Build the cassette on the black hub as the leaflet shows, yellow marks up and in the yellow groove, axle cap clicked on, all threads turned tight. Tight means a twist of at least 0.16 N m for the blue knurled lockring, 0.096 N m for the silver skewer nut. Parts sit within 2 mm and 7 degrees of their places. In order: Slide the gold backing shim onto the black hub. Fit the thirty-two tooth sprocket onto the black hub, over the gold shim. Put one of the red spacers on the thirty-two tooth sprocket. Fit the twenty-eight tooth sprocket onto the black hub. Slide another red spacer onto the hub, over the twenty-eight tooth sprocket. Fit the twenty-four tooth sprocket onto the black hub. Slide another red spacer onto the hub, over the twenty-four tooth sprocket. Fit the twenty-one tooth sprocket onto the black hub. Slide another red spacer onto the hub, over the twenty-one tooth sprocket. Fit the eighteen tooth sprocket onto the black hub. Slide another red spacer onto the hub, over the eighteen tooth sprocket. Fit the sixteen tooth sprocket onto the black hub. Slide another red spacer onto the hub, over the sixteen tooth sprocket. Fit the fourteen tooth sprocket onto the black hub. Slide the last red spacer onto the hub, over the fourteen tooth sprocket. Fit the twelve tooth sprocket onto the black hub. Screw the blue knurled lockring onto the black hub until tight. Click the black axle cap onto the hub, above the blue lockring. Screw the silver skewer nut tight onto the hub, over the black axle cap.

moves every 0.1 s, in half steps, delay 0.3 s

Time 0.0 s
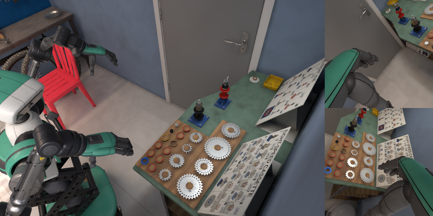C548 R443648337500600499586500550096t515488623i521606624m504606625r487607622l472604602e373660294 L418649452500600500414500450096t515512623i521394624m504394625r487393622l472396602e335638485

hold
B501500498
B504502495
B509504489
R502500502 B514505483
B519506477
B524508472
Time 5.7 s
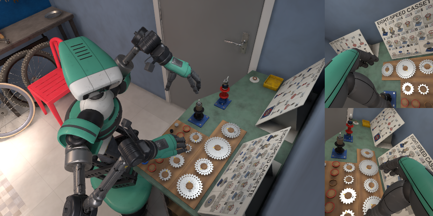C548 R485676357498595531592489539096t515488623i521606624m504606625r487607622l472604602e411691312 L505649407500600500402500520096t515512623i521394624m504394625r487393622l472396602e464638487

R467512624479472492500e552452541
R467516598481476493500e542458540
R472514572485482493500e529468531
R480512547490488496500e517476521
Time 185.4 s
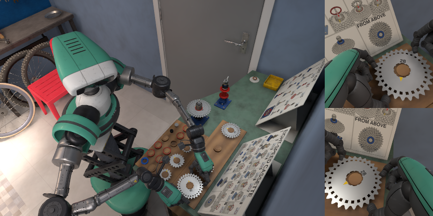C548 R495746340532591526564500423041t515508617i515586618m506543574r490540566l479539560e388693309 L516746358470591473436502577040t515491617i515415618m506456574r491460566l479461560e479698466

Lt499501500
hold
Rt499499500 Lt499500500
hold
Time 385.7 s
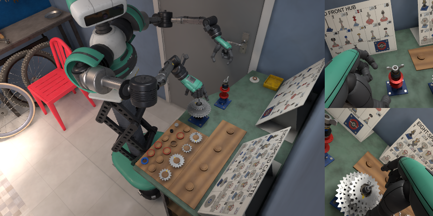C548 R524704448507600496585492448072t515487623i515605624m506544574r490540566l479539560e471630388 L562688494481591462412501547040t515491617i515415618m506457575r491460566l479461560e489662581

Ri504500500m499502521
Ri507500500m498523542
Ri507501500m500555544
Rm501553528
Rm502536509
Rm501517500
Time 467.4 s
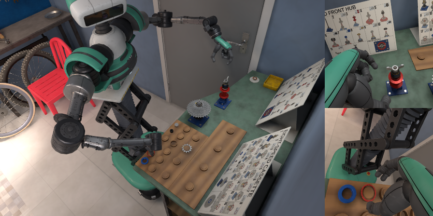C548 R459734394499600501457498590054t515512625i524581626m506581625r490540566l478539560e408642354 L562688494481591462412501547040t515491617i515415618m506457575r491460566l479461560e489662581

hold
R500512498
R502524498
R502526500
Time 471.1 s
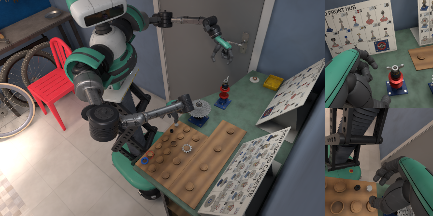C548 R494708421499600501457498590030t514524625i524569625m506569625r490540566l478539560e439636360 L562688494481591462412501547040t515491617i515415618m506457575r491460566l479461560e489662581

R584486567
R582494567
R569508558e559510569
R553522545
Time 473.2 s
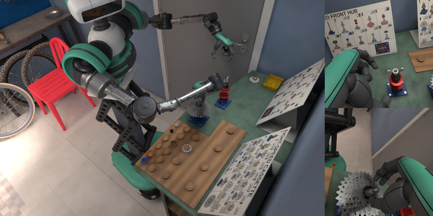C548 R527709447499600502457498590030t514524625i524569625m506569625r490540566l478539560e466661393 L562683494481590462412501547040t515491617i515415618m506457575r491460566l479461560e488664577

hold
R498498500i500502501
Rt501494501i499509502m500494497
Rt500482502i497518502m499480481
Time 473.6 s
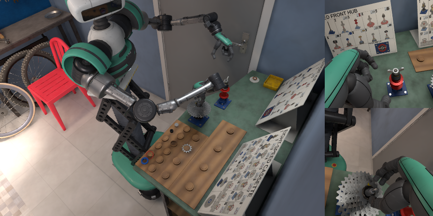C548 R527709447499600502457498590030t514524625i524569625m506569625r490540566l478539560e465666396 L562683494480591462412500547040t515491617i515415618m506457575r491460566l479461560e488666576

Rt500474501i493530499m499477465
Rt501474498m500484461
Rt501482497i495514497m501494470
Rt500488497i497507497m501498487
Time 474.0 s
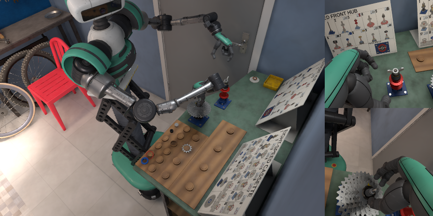C548 R527709447499600502457498590034t515521625i524575627m506565623r490540566l478539560e465666396 L562683494480591462412500547040t515491617i515415618m506457575r491460566l479461560e488665576

Rm501499494
Rm500500497
hold
R498492500500502500500t500504501i500497500
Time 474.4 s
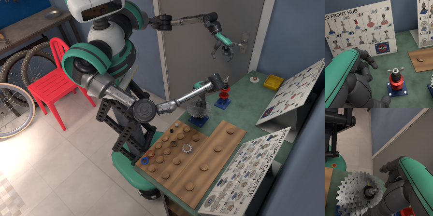C548 R527709447499600502457498590066t515491624i516600626m506544578r490540566l478539560e465666396 L562683494480591462412500547040t515491617i515415618m506457575r491460566l479461560e488665576

R493474495500506500500t500510501i500491500
R480460485500514500500t500512501i500490500
R457466466500520500500t500512499
R436482449500524500500t500511494i500493490
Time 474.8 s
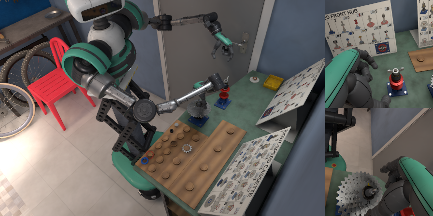C548 R527708447499600502458498591068t515488623i515600626m506544575r490540566l478539560e465666396 L562683494480591462412500547040t515491617i515415618m506457575r491460566l479461560e488665576

R421496436500524500500t500512487i500489483
R418506433500524500500t501511484i501490483
R418516433500526502500t501510488i501491491
R420524436502526502500t501512494i501490498 L500500500
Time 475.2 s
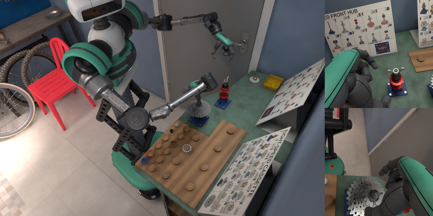C548 R519702441500600501469499595046t515504623i515588624m506544575r490540566l478539560e456668385 L562683495480590462412500547040t515491617i515415618m506457575r491460566l479461560e488665576

R421530438502526502500t501510498i501489500
R421534438500524502500t501511499i501489500
R421536436500524502500i501494499
R421536436500524502500i501496500
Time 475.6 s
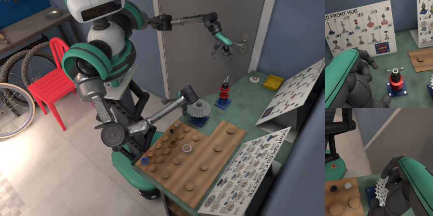C548 R502705427500600501487499599025t516519607i516574608m506544575r490540566l478539560e434669370 L562683494480591462412500547040t515491617i515415618m506457575r491460566l479461560e488665576

R421536438500524500500t500502500i500499500
R421536438500524500500t500497499i501495498m500500499r500501499l501501499
R421536438500524502500t500497500i500499500m501500500r500501500l501500500
R425540441500526502500t500501500i500499500
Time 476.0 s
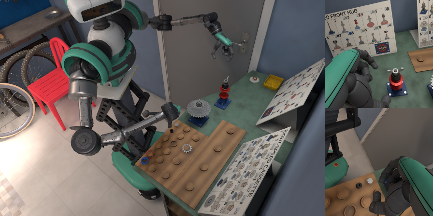C548 R486712414500600501505499600009t517529606i518564608m506543574r490540566l478539560e411662360 L562683494480591462412500547040t515491617i515415618m506457575r491460566l479461560e488666576

R436544449500528500500t501506498i501496498m500500499r500500499l500500499
R448554457500526500500t500501500i499501500m499500500r500499500l500501500
R461566467500522500500t500501500l500501500
R473568479498518500500i499503501m500500501r500500501l500500501
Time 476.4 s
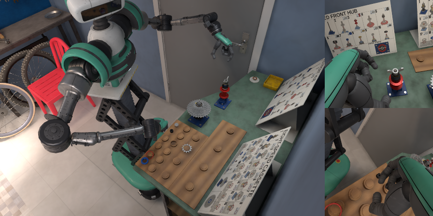C548 R470720402500600501523499597010t517528606i518562608m507543574r490541566l479539560e394640355 L562683494480591462412500547040t515491617i515415618m506457575r491460566l479461560e488666576

R486556489498512500500
R494538497500508500500
R500518500
hold
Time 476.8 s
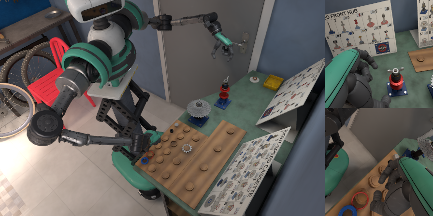C548 R461732395500600500539500592007t517531606i518562608m506543574r490540566l479540560e392632355 L562683494480591462412500547040t515491617i515415618m506457575r491460566l479461560e488666576

R500500500
hold
R500504500
R500516500
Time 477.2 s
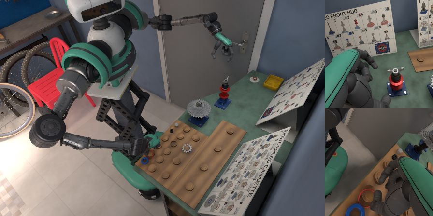C548 R461737395500600500542500591007t517531606i518563607m506543574r490540566l478539560e392636355 L562683494480591462412500547040t515491617i515415618m506457575r491460566l479461560e488666576

R500526500
R500528502
R502522500
R500516500
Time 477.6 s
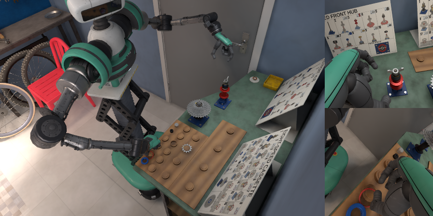C548 R460740395500600500542500591007t517531606i518563607m506543574r490540566l478539560e392637355 L562683494480591462412500547040t515491617i515415618m506457575r491460566l479461560e488665576

R500512500
hold
hold
hold
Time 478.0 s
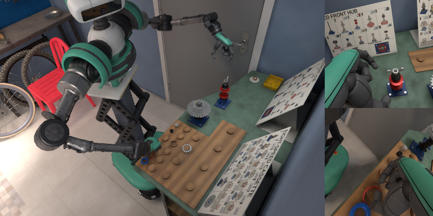C548 R461744395500600500542500591007t517531606i518563607m506543574r490540566l478539560e392642356 L562683494480591462412500547040t515491617i515415618m506457575r491460566l479461560e488666576

Rt500504500i500496500
hold
Rt500504500i500495500
Ri500495500
Rt500502500i501495500
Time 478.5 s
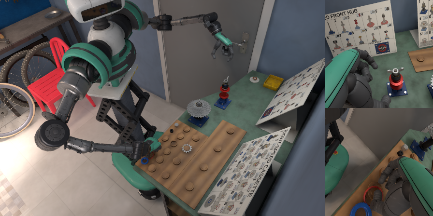C548 R461745395500600500542500591004t517533606i518561608m506543574r490540566l478539560e392643356 L562683494480591462412500547040t515491617i515415618m506457575r491460566l479461560e488665576

Ri501495500
Rt500502500i501495500
Rt500502500
Rt500503500
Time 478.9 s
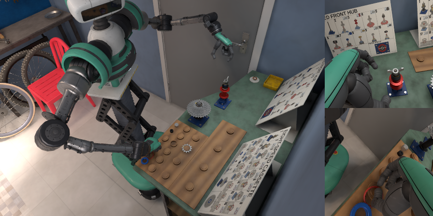C548 R461745395500600500542500591000t517536606i519555608m506543574r490540566l478539560e392643356 L562683494480591462412500547040t515491617i515415618m506457575r491460566l479461560e488665576

Rt500504500
Rt500500499i500499499
Rt500502498i500496497m500500498r500500498l500500498
Rt501502498i501495497m500500497r500500497l501500497
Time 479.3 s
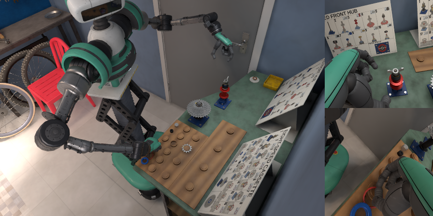C548 R461745395500600500542500591000t517538606i519552608m506543574r490540566l478539560e392643356 L562683494480591462412500547040t515491617i515415618m506457575r491460566l479461560e488665576

Rm500500497r500500497
Rm500500497r500500497l501501497
Rm500500497r500500497
Rm500500497r500500497l500500498
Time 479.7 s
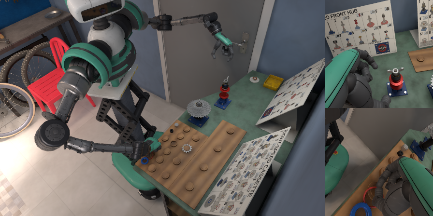C548 R461745395500600500542500591000t518538606i519551608m506543572r490540564l479539558e392643356 L562683494480591462412500547040t515491617i515415618m506457575r491460566l479461560e488665576

R500496500m500500497r500500497l500500498
R500490500
R500482500m500500497r500501498l500501498
R500474500
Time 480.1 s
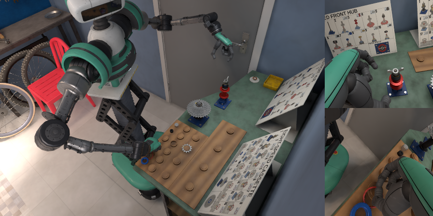C548 R461745395500600500542500591000t518538606i520551608m506543569r490540561l479540555e392643356 L562683494480591462412500547040t515491617i515415618m506457575r491460566l479461560e488665576

R500468500
R500466500m500501499r499501499
R500472500
R500484500
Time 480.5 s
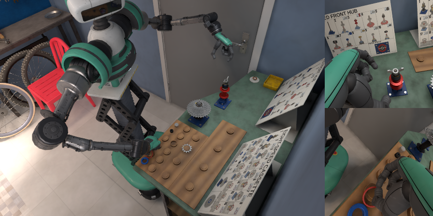C548 R461740395500600500542500591000t518538606i520551608m506544565r490541558l479541553e392640356 L562683494480591462412500547040t515491617i515415618m506457575r491460566l479461560e488665576

hold
R500500500500500502500
R500500500
hold
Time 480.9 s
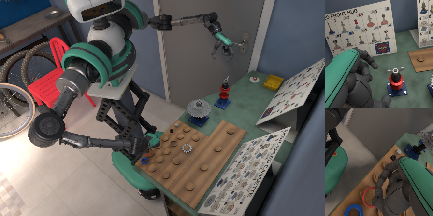C548 R461736395500600500542500591000t518538606i520551608m506544565r490541558l478541553e392634355 L562683494480591462412500547040t515491617i515415618m506457575r491460566l479461560e488665576

hold
R520496489496498499500
R544494479494494501500
R571496465491490503500
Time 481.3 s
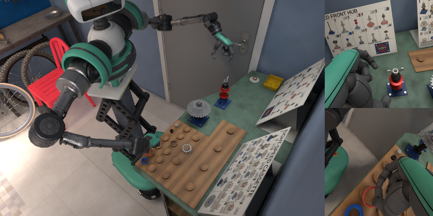C548 R461736395499600500542500591000t518538606i520551608m506544565r490541558l478541553e392635355 L562683494480591462412500547040t515491617i515415618m506457575r491460566l479461560e488666576

R588498456489488504500e535592510
R600500450489488506500
R606500449487488504500
R604500448487488504500
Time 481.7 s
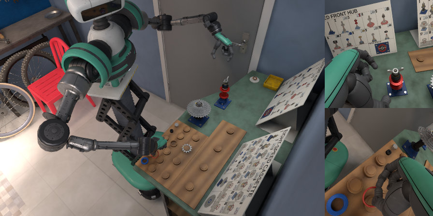C548 R469735391499600496538504592000t518538606i520551608m506544565r490541558l478541553e394643356 L562683494480591462412501547040t515491617i515415618m506457575r491460566l479461560e488665576

R602500450487488504500
R599500454485486504500
R590502456485486504500
R571508465487490504500
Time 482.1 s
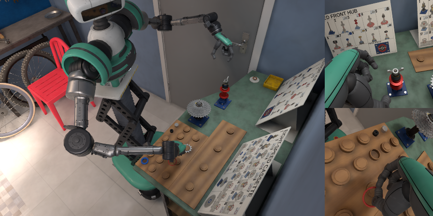C548 R492735378496599488529513595000t518538606i520551608m506544565r490541558l478541553e408662360 L562683494480591462412500547040t515491617i515415618m506457575r491460566l479461560e488665576

R547518475489492502500
R529528485492492501500
R518534489494494501500
R511536494494496501500
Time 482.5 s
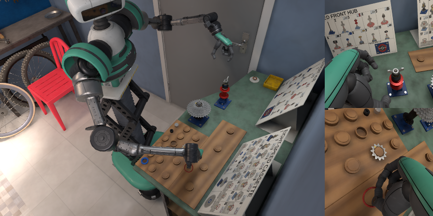C548 R508736370494598480521521595000t518538606i520551608m506544565r490541558l478541553e428668367 L562683494480591462412500547040t515491617i515415618m506457575r491460566l479461560e488665576

R504534499496496501500
R502522500
hold
R500500500498500498500
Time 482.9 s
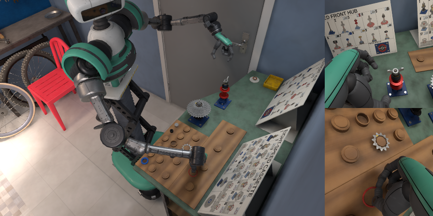C548 R512743368493597476517525595000t518538606i520551608m506544565r490541558l478541553e436670371 L562683494480591462412500547040t515491617i515415618m506457575r491460566l479461560e488665576

hold
hold
Ri500498499
Rt500501500i500499500
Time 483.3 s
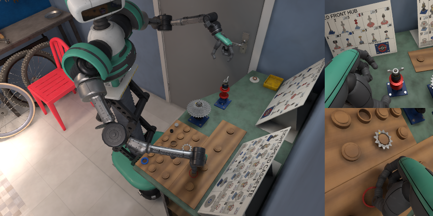C548 R512745368494596474516526595000t518538606i520551608m506544565r490541558l478541553e437671372 L562683494480591462412500547040t515491617i515415618m506457575r491460566l479461560e488665576

Rt500499500i500501500
Rt500498500
Rt500497500i500502500
Rt500495500i499508500m500499503r500500502l500500502
